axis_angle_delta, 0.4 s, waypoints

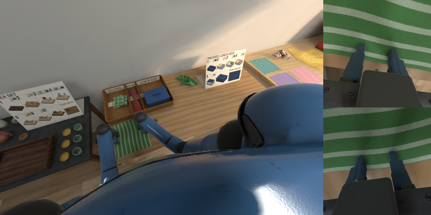R 413 -7 773, 0 0 -100, 100 1 0, 42. L 413 217 773, 0 0 -100, -100 0 0, 42. Base. Camera 92 -25 1597, 49 -18 -85, -35 -94 0

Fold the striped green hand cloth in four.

right position: 0.0 0.0 -0.4; rotation: -0.57 -0.81 -0.09 0.1; gripper: 3.2
left position: 0.0 0.0 -0.4; rotation: -0.95 0.30 -0.02 0.4; gripper: 3.4
base: 0.0 0.0 0.0
